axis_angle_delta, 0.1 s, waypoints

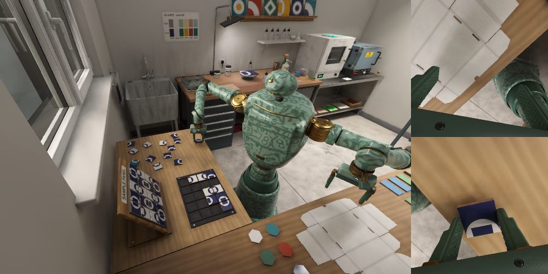R 291 -416 48, 0 0 -100, 63 -77 0, 49. L 345 425 230, 0 0 -100, 0 -100 0, 110. Base. Camera 1080 282 847, -63 -51 -59, -64 77 2

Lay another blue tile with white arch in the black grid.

right position: 4.1 5.9 0.2; rotation: 0.08 0.01 1.00 1.3; gripper: 3.9
left position: 0.1 0.0 0.0; rotation: -0.62 -0.31 0.72 0.3
base: 0.0 0.1 0.0
